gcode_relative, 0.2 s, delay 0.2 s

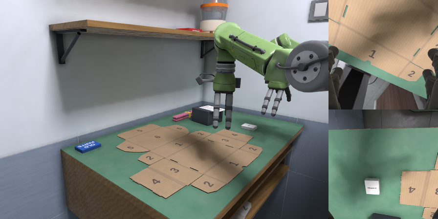R 397 -325 131, -1 -11 -99, 0 99 -11, 126, tips 18 -101 127, 18 102 129, -18 102 129, -18 -102 129. L 476 0 146, -1 0 -100, 47 -88 0, 126, tips 18 74 147, 18 -74 147, -18 -74 147, -18 74 147. Base. Camera 135 671 366, 64 -72 -26, -75 -67 1

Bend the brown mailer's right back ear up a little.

T1 G91 G1 X50.1 Y4.6 Z-2.4 A-3.9 B-0.1 C0.0 S126.1
T2 G91 G1 X10.0 Y5.1 Z-5.9 A0.2 B-0.3 C17.7 S126.1
